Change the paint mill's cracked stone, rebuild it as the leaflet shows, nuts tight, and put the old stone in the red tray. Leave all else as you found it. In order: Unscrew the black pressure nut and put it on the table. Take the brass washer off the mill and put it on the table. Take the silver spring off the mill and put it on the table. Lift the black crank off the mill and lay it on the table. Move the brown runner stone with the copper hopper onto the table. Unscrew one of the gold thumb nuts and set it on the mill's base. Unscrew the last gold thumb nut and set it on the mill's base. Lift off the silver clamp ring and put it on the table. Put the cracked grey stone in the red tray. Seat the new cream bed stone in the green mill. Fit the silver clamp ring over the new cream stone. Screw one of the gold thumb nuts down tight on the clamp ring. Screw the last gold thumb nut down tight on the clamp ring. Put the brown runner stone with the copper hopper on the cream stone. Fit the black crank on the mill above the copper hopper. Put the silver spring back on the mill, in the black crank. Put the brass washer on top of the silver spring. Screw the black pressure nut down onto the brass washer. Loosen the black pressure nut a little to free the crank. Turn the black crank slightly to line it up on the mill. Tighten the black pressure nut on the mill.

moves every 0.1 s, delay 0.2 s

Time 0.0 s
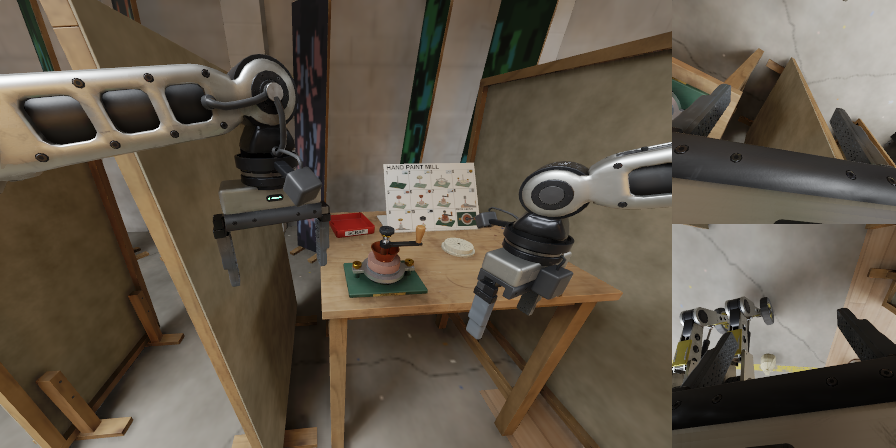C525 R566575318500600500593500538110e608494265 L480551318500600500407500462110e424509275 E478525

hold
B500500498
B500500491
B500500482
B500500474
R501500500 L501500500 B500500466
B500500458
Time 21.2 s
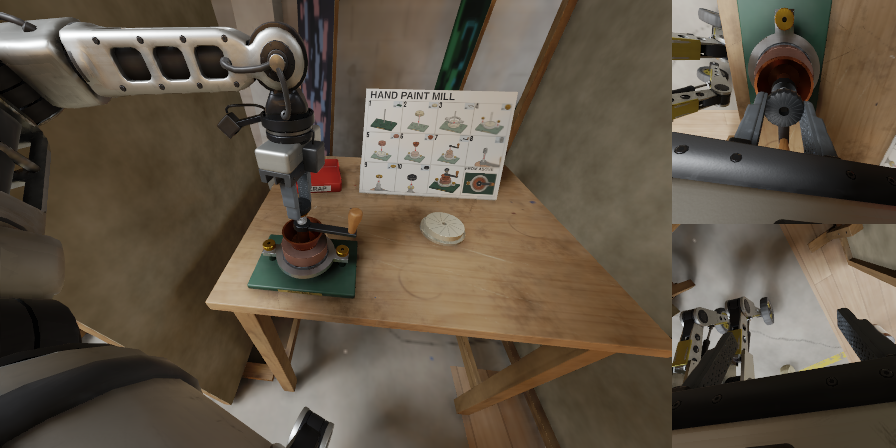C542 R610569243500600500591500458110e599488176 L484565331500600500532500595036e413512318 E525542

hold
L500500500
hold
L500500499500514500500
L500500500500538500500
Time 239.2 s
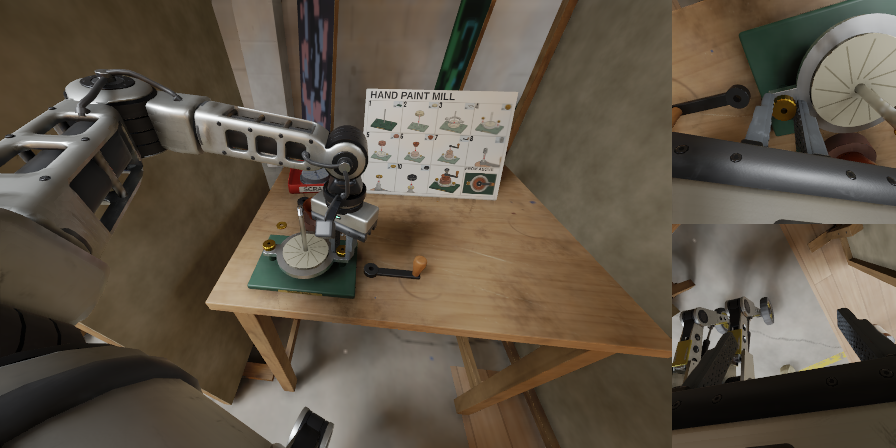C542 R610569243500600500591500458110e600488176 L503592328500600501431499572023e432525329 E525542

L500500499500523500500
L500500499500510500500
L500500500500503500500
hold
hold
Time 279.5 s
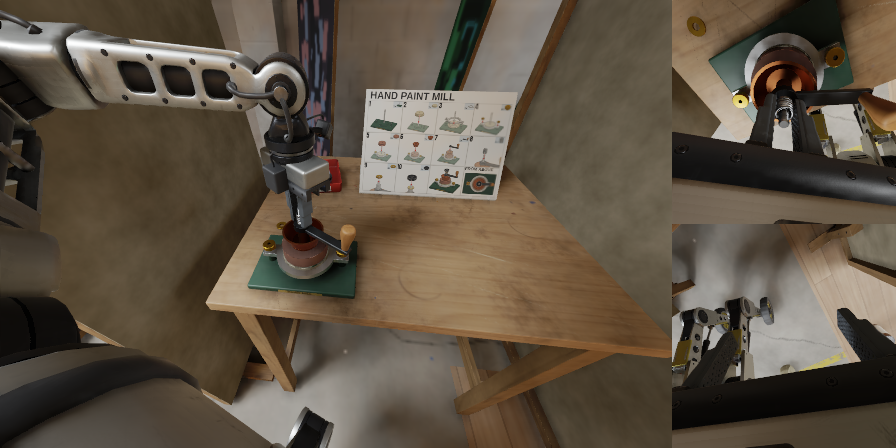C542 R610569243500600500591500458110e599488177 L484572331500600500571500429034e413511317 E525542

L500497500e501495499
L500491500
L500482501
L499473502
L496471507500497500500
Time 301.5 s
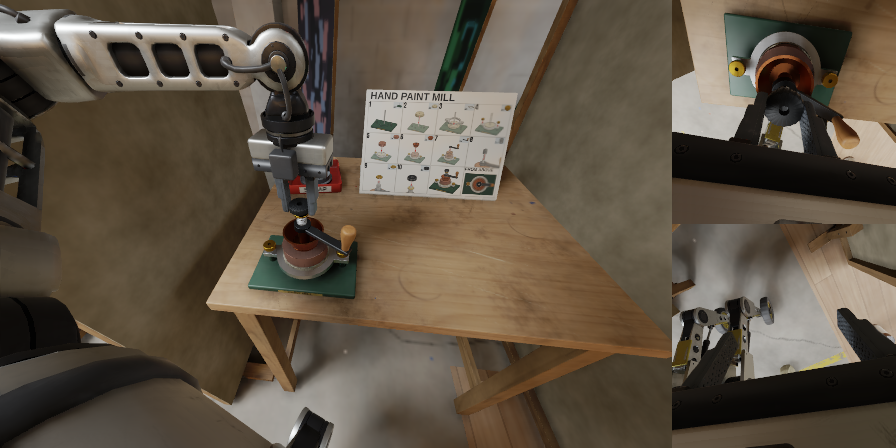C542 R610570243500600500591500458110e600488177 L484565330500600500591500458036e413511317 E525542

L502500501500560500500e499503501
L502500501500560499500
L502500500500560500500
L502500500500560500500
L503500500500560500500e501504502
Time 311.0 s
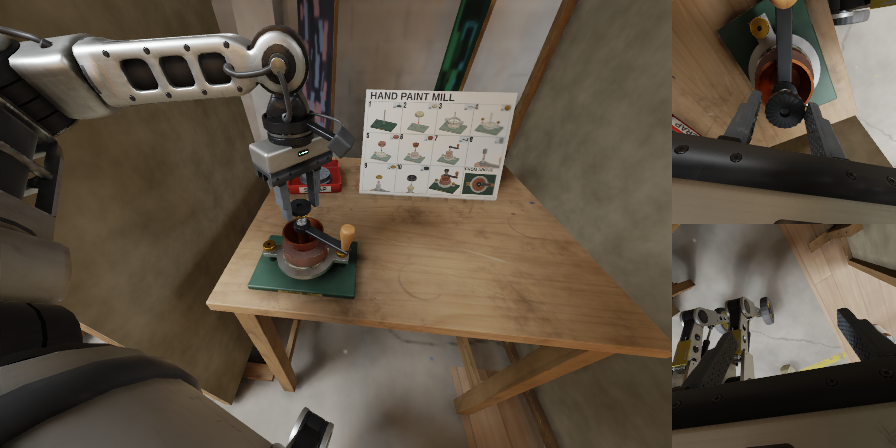C542 R610570243500600500591500458110e600488177 L484566331501600500445500416048e413515318 E525542

L500500500500440500500
L500500500500441500500e501493498
L500500500500441500500
L500500500500440500500
L500500500500440500500
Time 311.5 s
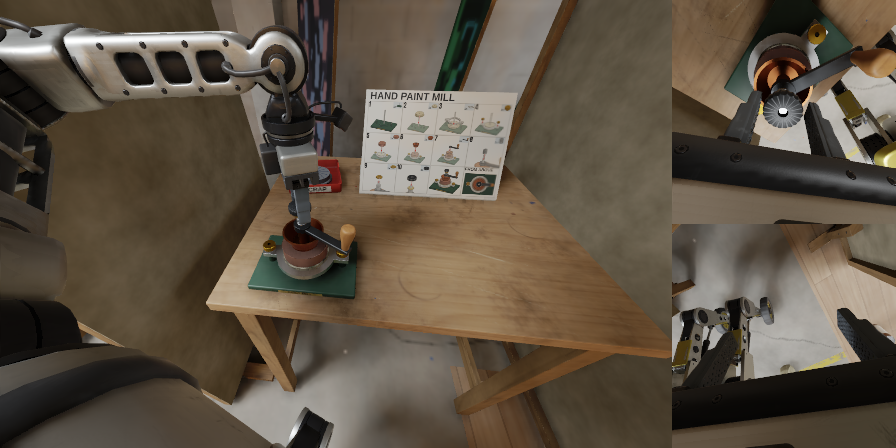C542 R610570243500600500591500458110e600488177 L484566331500600500552500414048e413512318 E525542

L500500500500441500500e501493498
L500500500500441500500
L500500500500440500500
L500500500500440500500e501493498
L500500500500440500500
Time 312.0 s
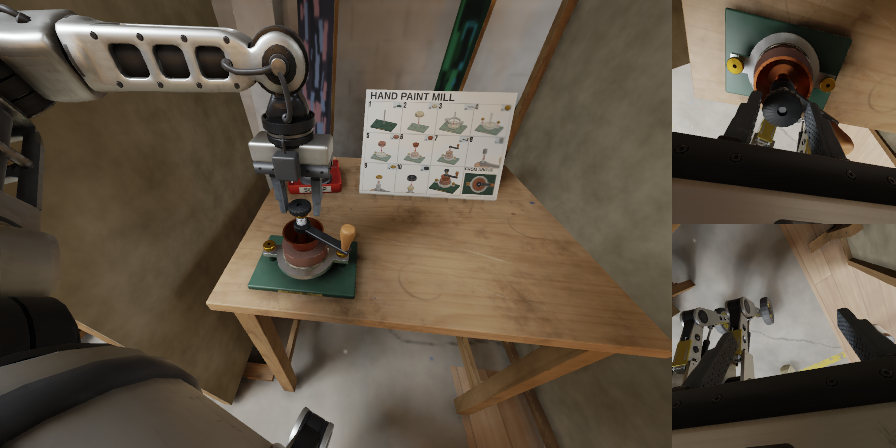C542 R610570243500600500591500458110e600488177 L484566331500600500600500510048e413510317 E525542

L500500500500441500500
L500500500500442500500e501493497
L500500500500456500500
L500499500500474500476
L500500500500488500500
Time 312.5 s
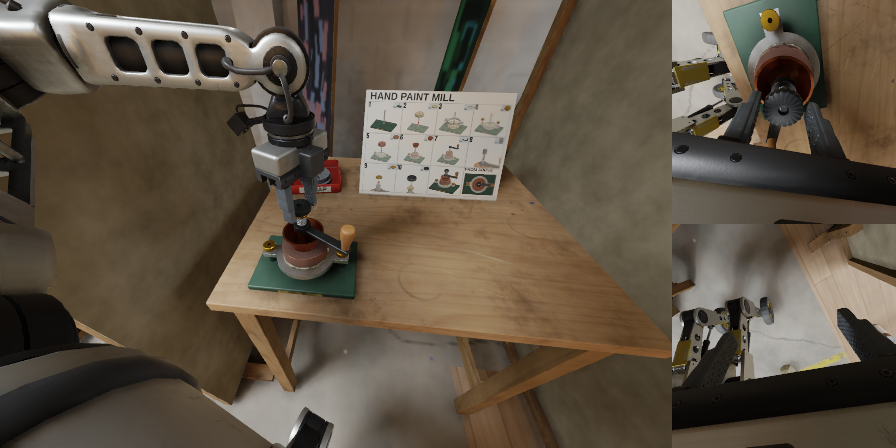C542 R610570243500600500591500458110e600488177 L484566331500600500538500593048e414506316 E525542

hold
hold
L500500500500502500500
L500500500500521500500
L500500500500544500500
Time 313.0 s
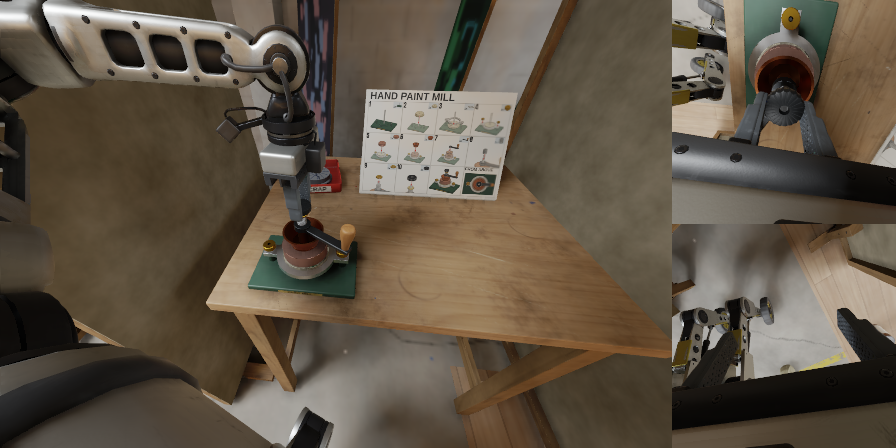C542 R610570243500600500591500458110e600488177 L484566331500600500522500597036e414506316 E525542

L500500501500556500500e500505502
L500500501500559500500
L500500501500560500500
L501500501500560500500
L501500502500560500500e501503502
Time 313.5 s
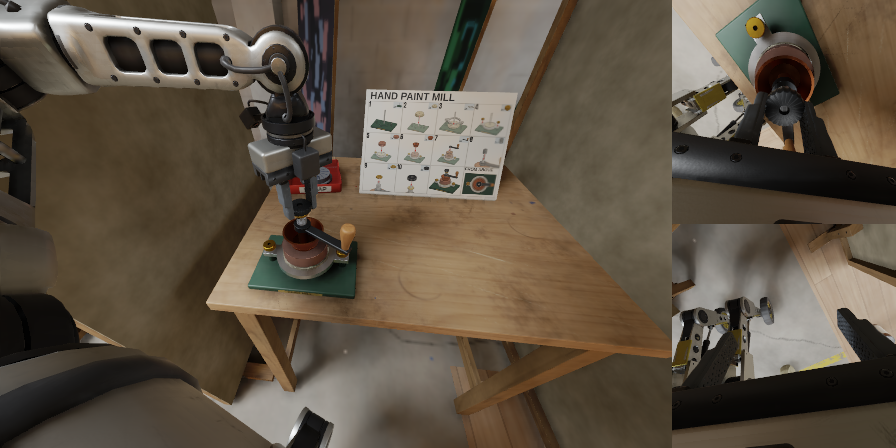C542 R610570243500600500591500458110e600488177 L484566330500600500589500545036e413509317 E525542

L501500502500560500500
L501500502500560500500
L502500502500559500500
L502500501500559500500e501504502
L502500501500560500500
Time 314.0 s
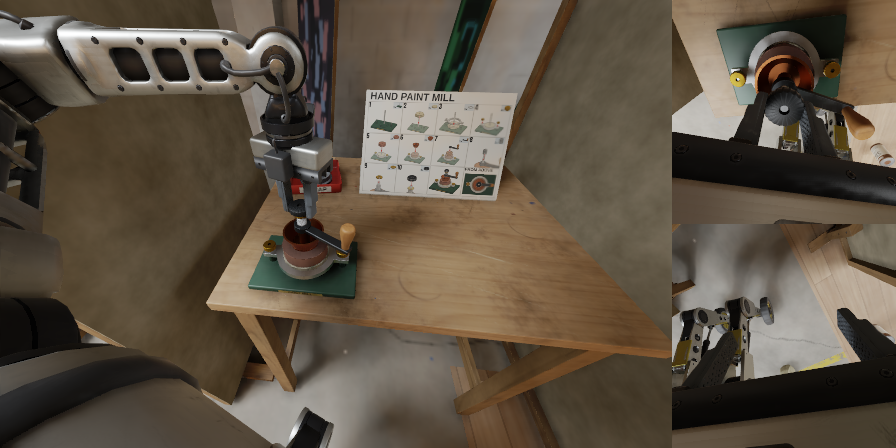C542 R610570243500600500591500458110e600488177 L484566330500600500579500439036e413513318 E525542

L503500501500560499500
L503500501500560499500e501502501
L503500500500560499500
L503500500500560499500
L503500500500560499500
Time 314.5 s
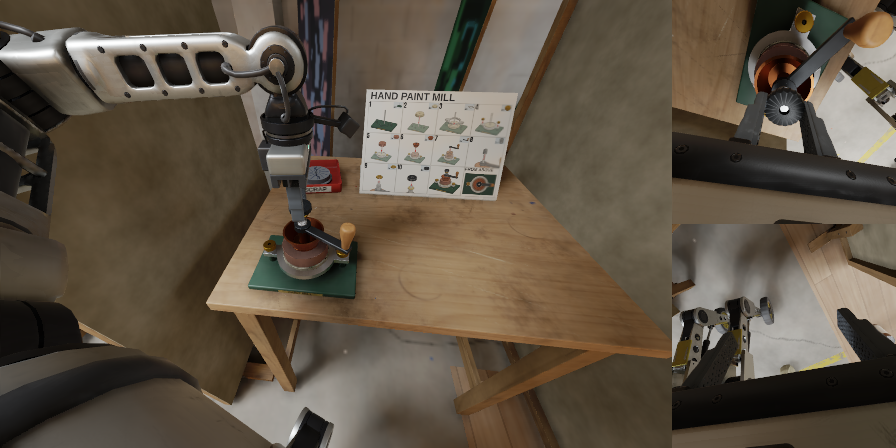C542 R610570243500600500591500458110e600488177 L484566331500600500479500402036e413514318 E525542

L503500499500560499500e501502501
L503500499499560500500
L502500499499560500500
L502500499499560500500
L502500499499560500500e500502501
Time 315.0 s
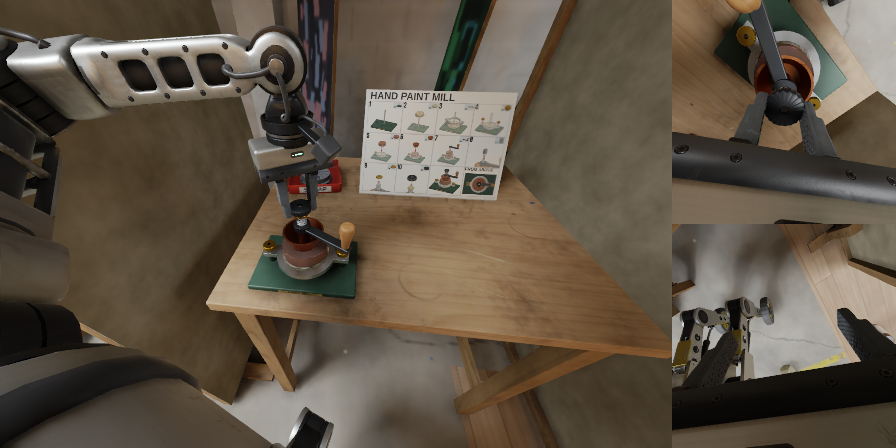C542 R610570243500600500591500458110e600488177 L484566331500600500403500477036e413517319 E525542

L501500499499560500500
L501500499499559500500
L501500499499544500500
L501500499499526500500
L500500499500512500500
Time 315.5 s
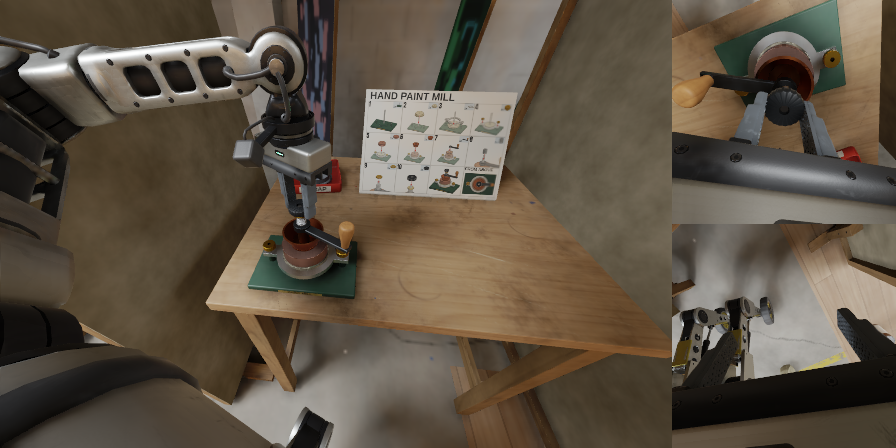C542 R610570243500600500591500458110e600488177 L484566331500600500434500575036e413519320 E525542

hold
hold
L500500499499500500512
hold
hold
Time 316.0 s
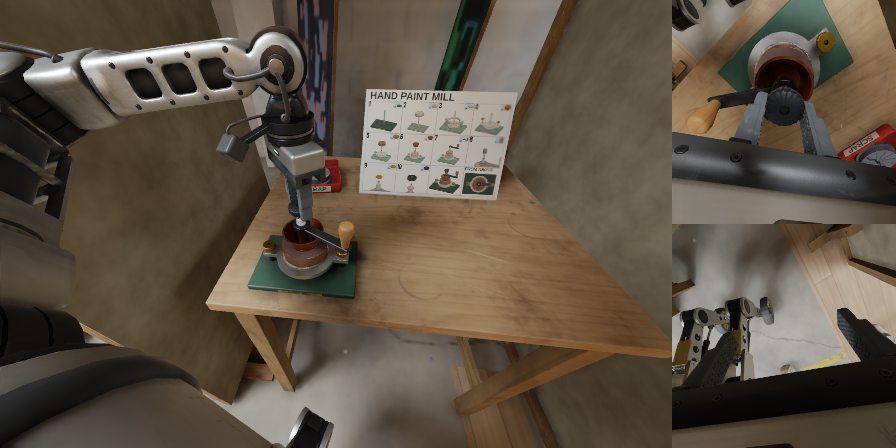C542 R610570243500600500591500458110e600488177 L484566331500600500447500585036e413520320 E525542

hold
L500500501500498500500
L500500500500480500500e500496499
L500500500500456500500
L500500500500443500500
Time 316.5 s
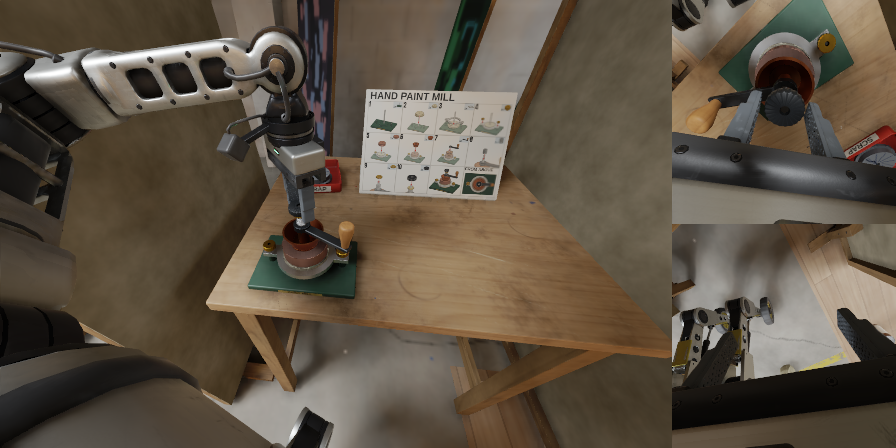C542 R610570243500600500591500458110e600488177 L484566331500600499437501578048e413519320 E525542

L500500500500441500500e501496499
L500500500500441500500
L500500500500440500500e500494498
L500500500500440500500
L500500500500440500500
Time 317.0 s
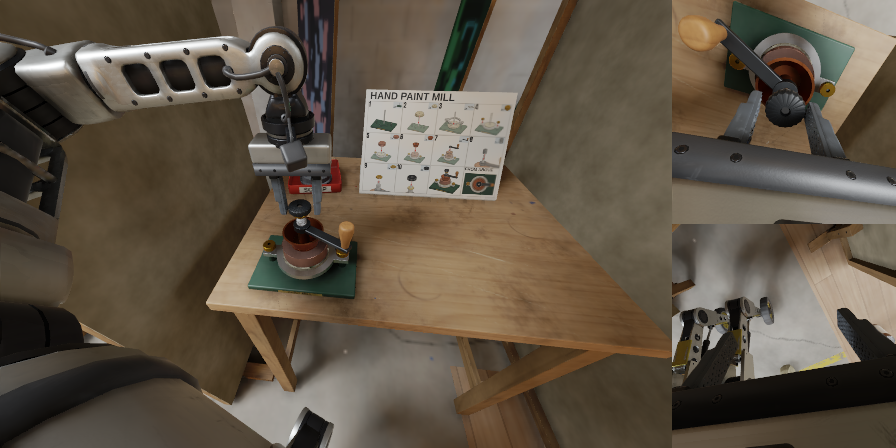C542 R610570243500600500591500458110e600488177 L484566331500600500402500480048e413517319 E525542

L500500500500440500500e500496499
L500500500500441500500
L501500500500441500500e499493498
L500500500500440500500
L500499500500440500500
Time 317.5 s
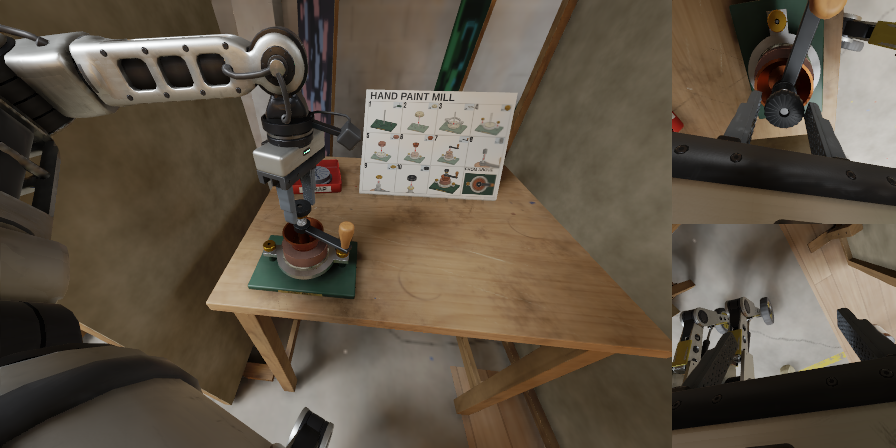C542 R610570243500600500591500458110e600488177 L484566331500600500476500403048e413514318 E525542

L500500500500440500500
L500500501500440500500e500494498
L500500500500441500500
L500500500500441500500
L500500500500440500500e501493498
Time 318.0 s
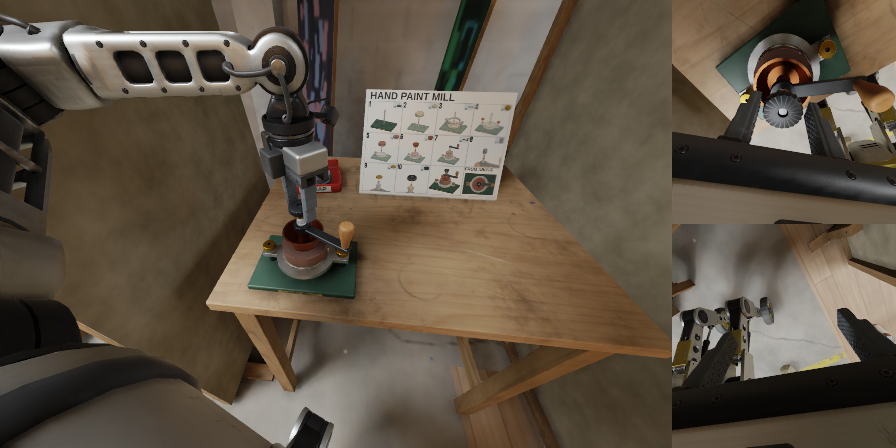C542 R610570243500600500591500458110e600488177 L484566331500600500577500436048e413512318 E525542

L500500500500440500500
L500500500500441500500
L500500500500441500500e501493498
L500500500500440500500
L500500499500440500500
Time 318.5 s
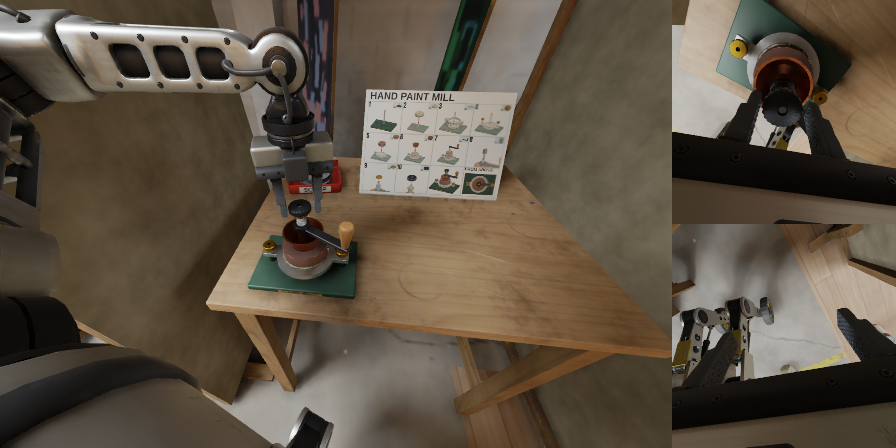C542 R610570243500600500591500458110e600488177 L484566331500600500591500542048e413509317 E525542

L500500500500442500500
L500500500500456500500e503494498
L500500500500474500476
L500500500500488500500
hold
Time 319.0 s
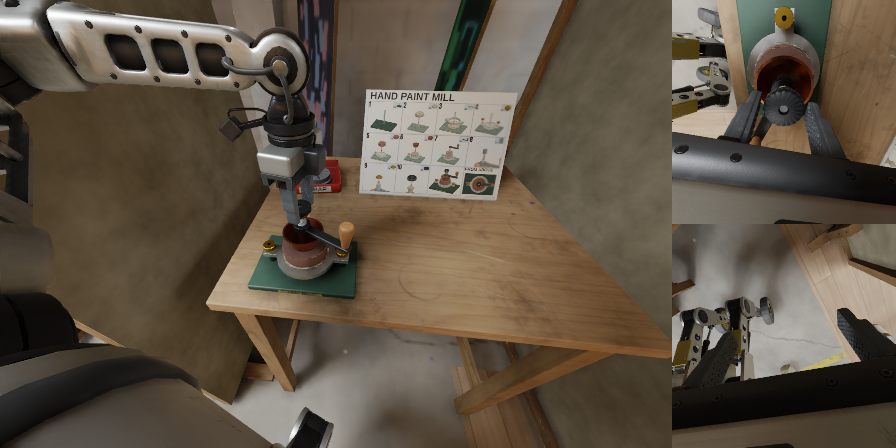C542 R610570243500600500591500458110e600488177 L484566331500600500525500597037e414506316 E525542

hold
L500500500500502500500
L500500500500521500500
L500500500500544500500
L500500501500556500500e500504502
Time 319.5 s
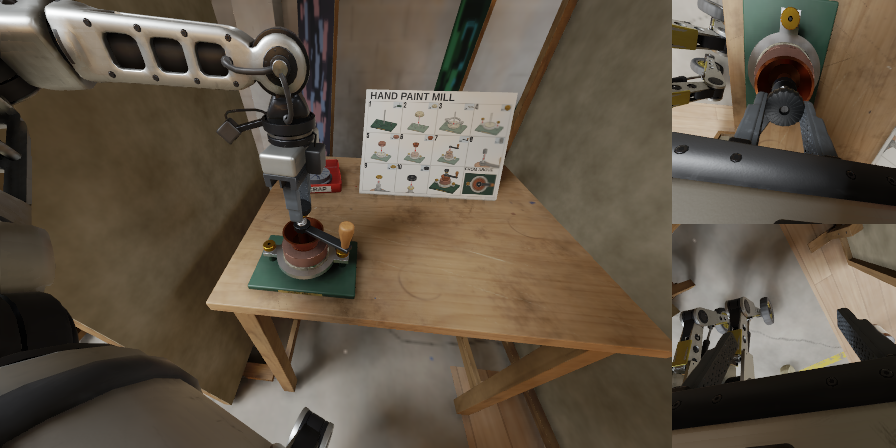C542 R610570243500600500591500458110e600488177 L484566331500600500534500594036e414507316 E525542

L500500501500559500500
L500500501500560500500
L500500501500560500500
L501500502500559500500e501504502
L501500502500559501500
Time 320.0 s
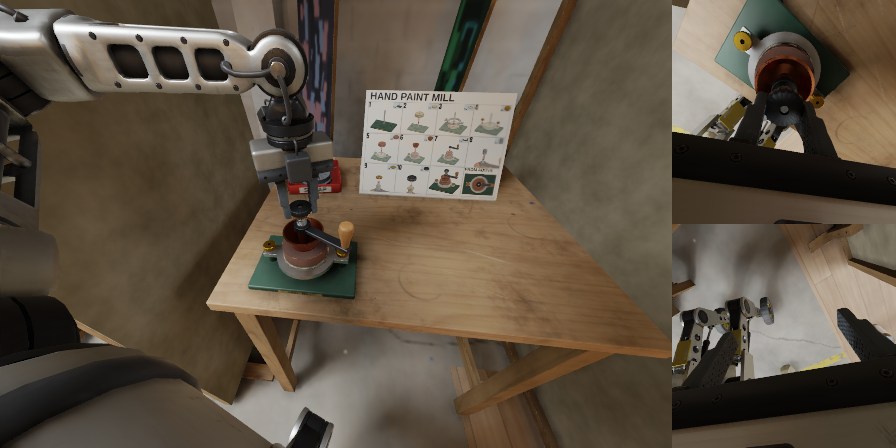C542 R610570243500600500591500458110e600488177 L484566330500600500599500513036e413511317 E525542

L501500502500560500500
L502500502501560500500
L502500502501559500500e501502501
L503500501501558500500
L503500501500544499500
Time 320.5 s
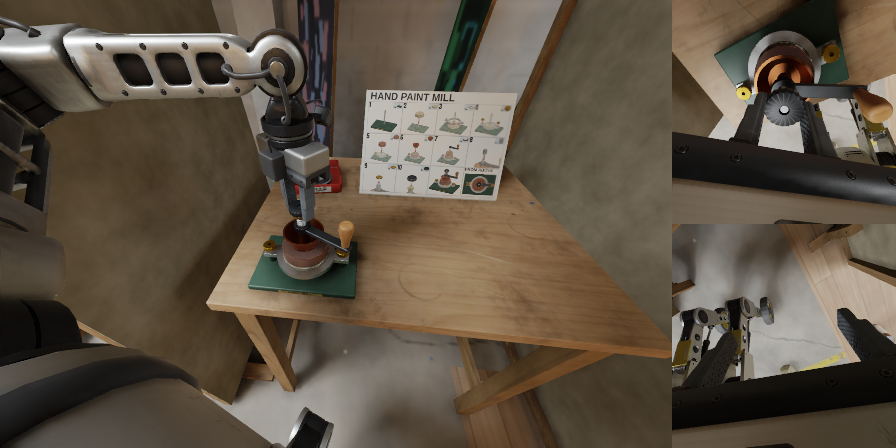C542 R610570243500600500591500458110e600488177 L484566330500600500555500417036e413513318 E525542

L503500501500526499500
L503500501500512499500
hold
hold
L503500500500508499500
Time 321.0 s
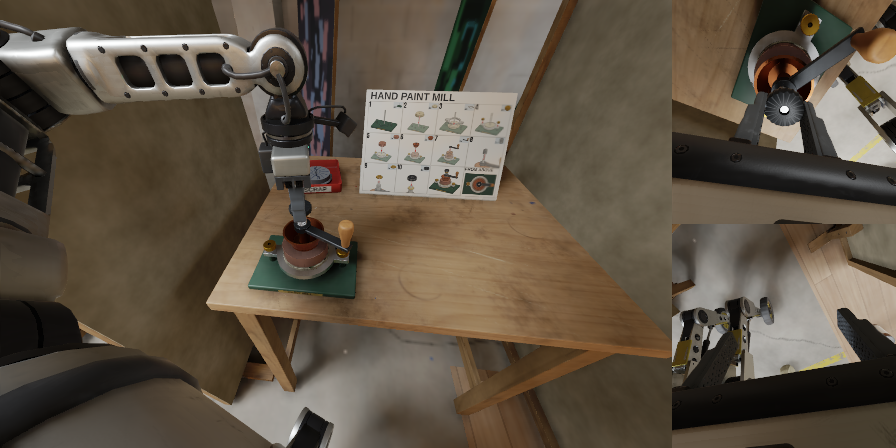C542 R610570243500600500591500458110e600488177 L484566331500600500512500401036e413514318 E525542

L503500500500516499500
L503500500500519499500
L503500500500519499500
L503500500500519499500
L503500500500520499500e501498500
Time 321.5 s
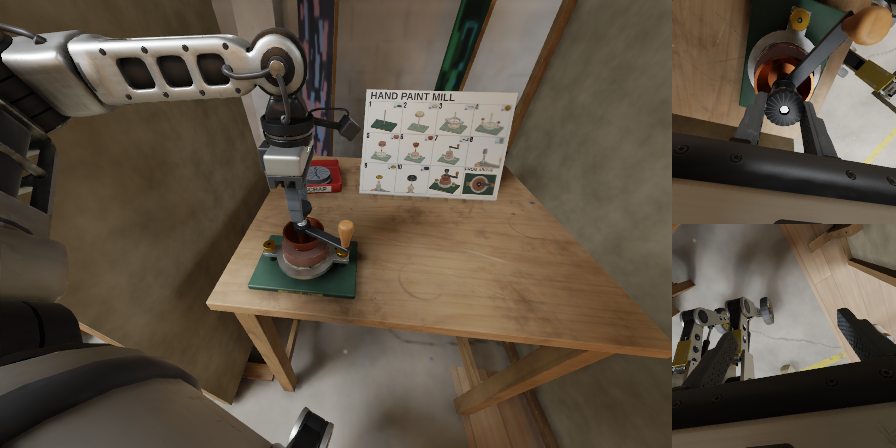C542 R610570243500600500591500458110e600488177 L484566331500600500486500401036e413515319 E525542

L503500500500520499500
L503500500500519499500
L503500500500519499500
L503500499500520499500
L503500499500520499500
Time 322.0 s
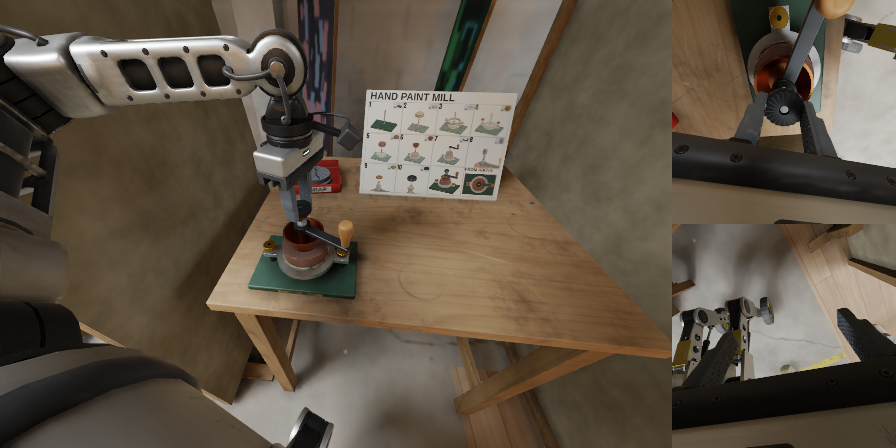C542 R610570243500600500591500458110e600488177 L484566331500600500452500412036e413515319 E525542

L503500499500520499500
L503500499500520499500
L503500499500519499500
L503500499500515499500
L503500499500511499500
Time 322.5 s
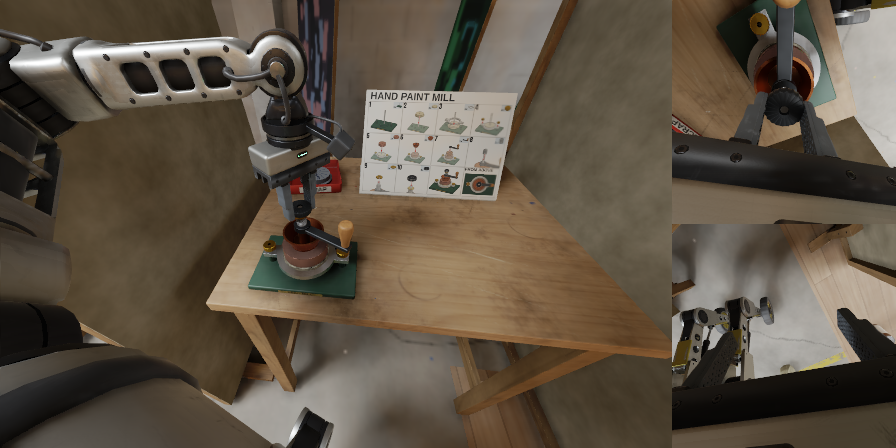C542 R610570243500600500591500458110e600488177 L484566331500600500425500434036e413517319 E525542

L503500499500509499500
L503500499500508499500
L500500500500498500500
hold
hold
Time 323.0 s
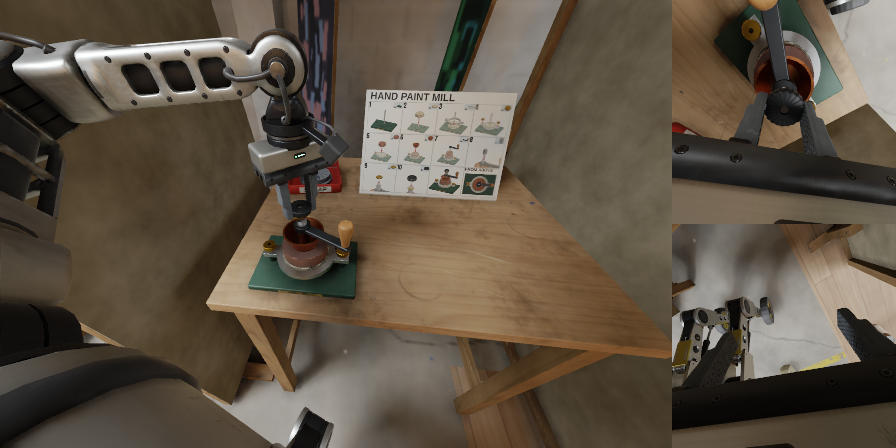C542 R610570243500600500591500458110e600488177 L484566331500600500418500442036e413517319 E525542

L501500500
hold
L501500500500498500518
hold
L500498500
L499493500500500500500
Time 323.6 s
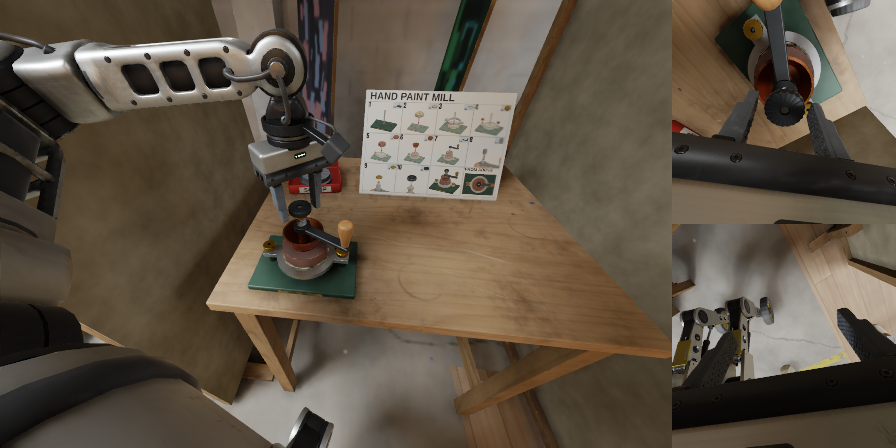C542 R610570243500600500591500458110e600488177 L484566331500600500420500440054e413517319 E525542

L499486498
L498478495
L495471488
L489468474
L484469465
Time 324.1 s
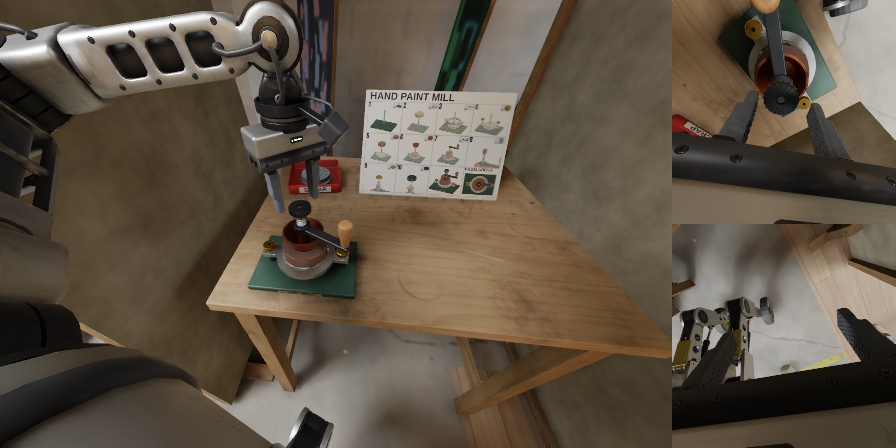C542 R610570243500600500591500458110e600488177 L482557328500600500420500440054e412514318 E525542

L483474464e487491487
L486481469e489491488
L490488478
L494494487
L498498494
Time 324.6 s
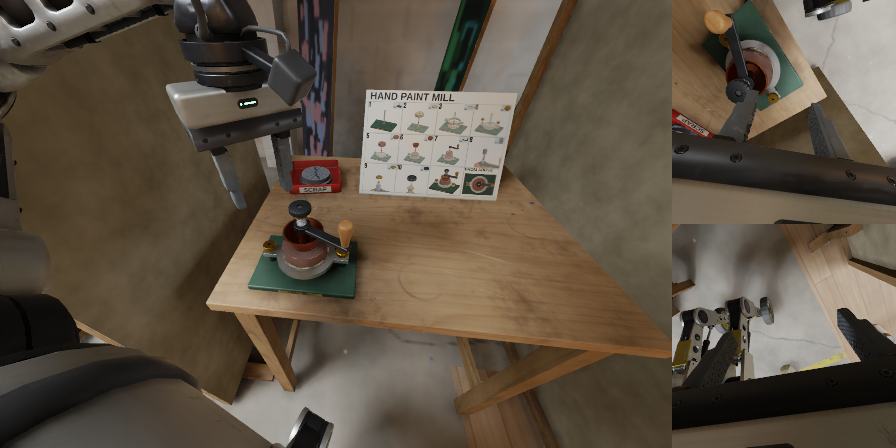C542 R610570243500600500591500458110e600488177 L475545312500600501420501440054e406510312 E525542

hold
L500500500
hold
L502500501500499500492
L507501502500497500500
L515502503500495500500
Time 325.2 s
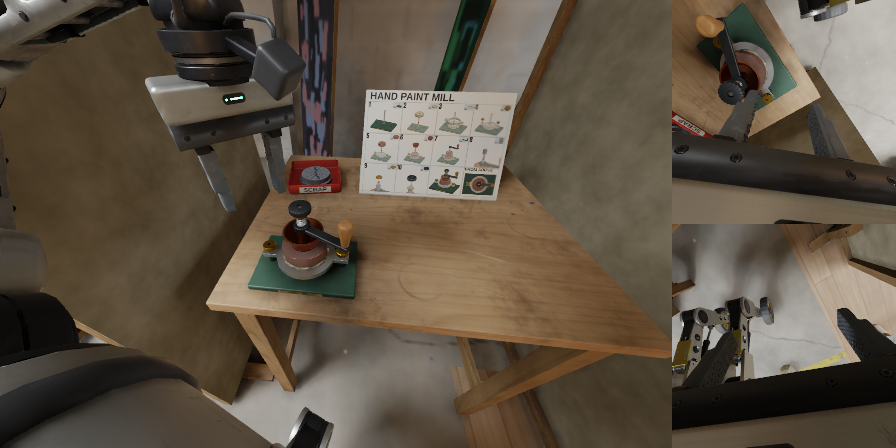C542 R610570243500600500591500458110e600488177 L475544310500600501420500440054e406510312 E525542

L527503506500491500500
L539507510500487500500
L548514512500483500500
L550521512500482499500e544490516
L541529509500485499500
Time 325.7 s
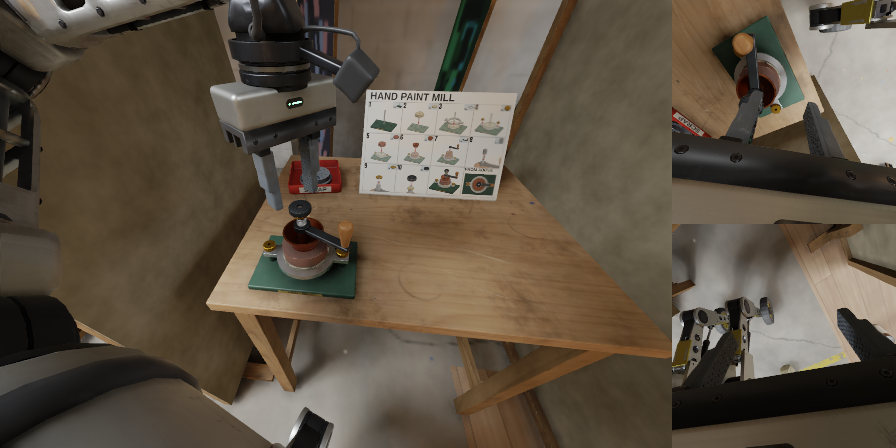C542 R610570243500600500591500458110e600488177 L491547314499600500434500425046e421505319 E525542

L527534506500490499500
L512533503
L503528501
L500519500
L500510500500500500477
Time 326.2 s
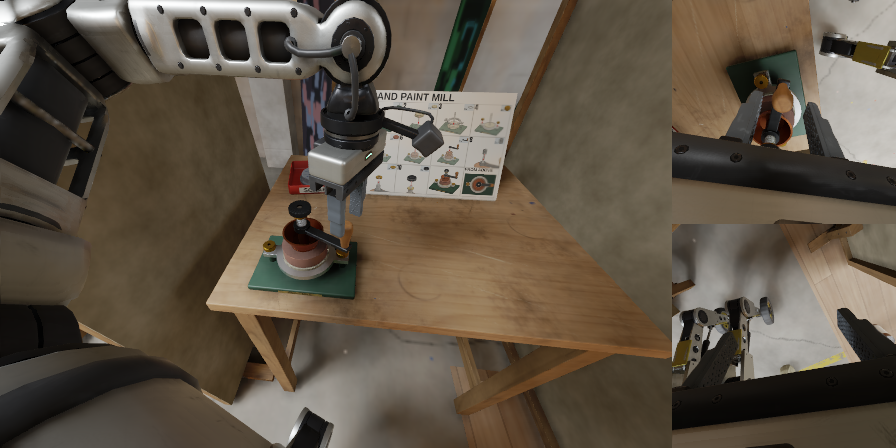C542 R610570243500600500591500458110e600488177 L504564317500600500446500416046e432508324 E525542

hold
hold
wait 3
L500500500500499500500
L501500502500497500500
L502500504500494500500
